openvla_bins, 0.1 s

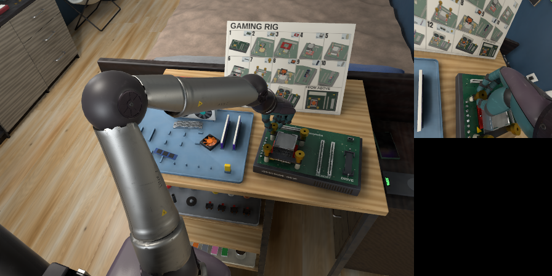R 200 -39 922, 8 67 74, 78 -50 37, 13, tips 12 33 124, 24 60 125, 3 62 125, -10 41 58, -21 40 52. Base. Camera 774, -8 -68 -73

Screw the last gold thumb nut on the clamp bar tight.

128 128 128 129 139 139 1 128 128 128 128 128 128 128 128 128 128 128 128 128 128 128 128 128 128
